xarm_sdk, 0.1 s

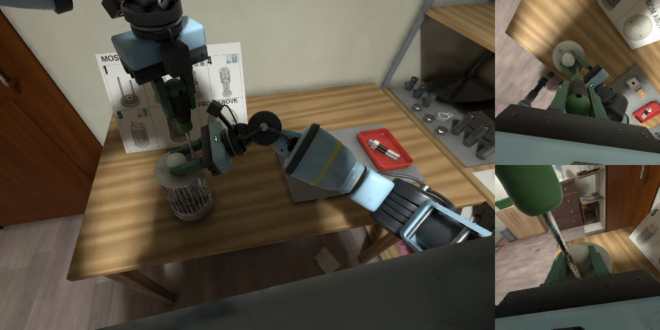R 511 74 946, 2 95 -31, 100 -3 -1, 40. L 509 33 1094, 1 1 -100, 48 -88 -1, 32. Base. Head -12 52. Camera 172 -16 1338, 60 -13 -79, -21 -98 0
right.set_servo_cartesian([510.9, 73.9, 946.1, -178.2, -72.1, 86.6])
right.set_gripper_position(311)
left.set_servo_cartesian([508.6, 32.9, 1094.2, -179.7, -0.9, 28.9])
left.set_gripper_position(249)
base.move(0.0, 0.0, 0.0)
head.move(-12.0, 52.1)

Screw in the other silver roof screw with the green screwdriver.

right.set_servo_cartesian([511.1, 74.0, 945.2, -178.4, -71.9, 86.9])
right.set_gripper_position(10)
left.set_servo_cartesian([509.6, 32.5, 1094.2, -179.4, -1.3, 56.4])
left.set_gripper_position(1)
base.move(-0.1, 0.0, 0.0)
